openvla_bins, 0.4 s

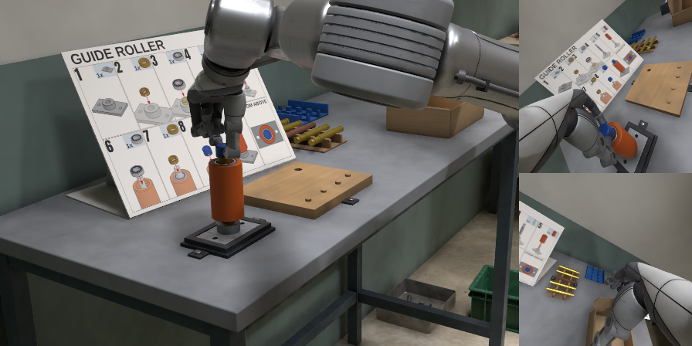R 290 -363 1463, 3 95 31, -57 -24 78, 104, tips 9 -10 133, 25 112 135, 7 113 135, -11 113 131. L -53 -27 1093, 3 95 31, 42 27 -86, 9, tips 17 -32 120, 18 -68 122, 7 -48 68, -11 -46 61. Camera 446, -4 -95 -31

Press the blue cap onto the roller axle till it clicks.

128 128 129 128 128 128 255 128 128 128 128 128 128 128 128 128 128 128 128 127 120 126 128 128 128 0 127 136 133 127 121 135 128 127 127 128 127 127
